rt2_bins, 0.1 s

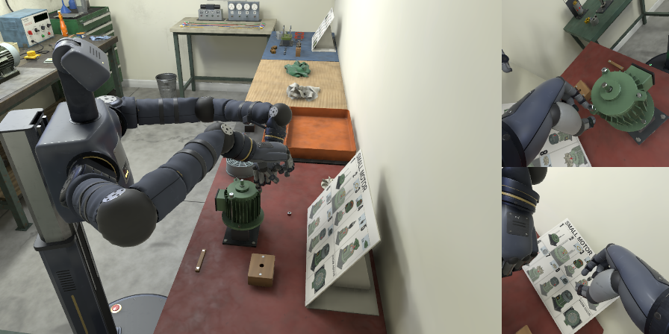R 543 -221 314, 35 0 -94, 92 18 34, 7, tips 15 31 124, 15 63 125, 6 43 74, -10 40 66, -22 39 60. L 527 -70 186, -1 0 -100, 58 82 0, 8, tips 15 -31 125, 15 -64 126, 7 -43 74, -10 -40 66, -21 -39 60. Base. Camera 299 -1021 873, 17 83 -54, 98 -21 -1

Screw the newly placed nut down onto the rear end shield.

0 128 128 128 128 128 128 236 128 128 128 128 128 128 128 128 128 128 128 128 128 128 128 124 131 128 128 128 128 235 128 128 128 128 128 128 128 128 128 128 128 128 128 128 128 128 128 128
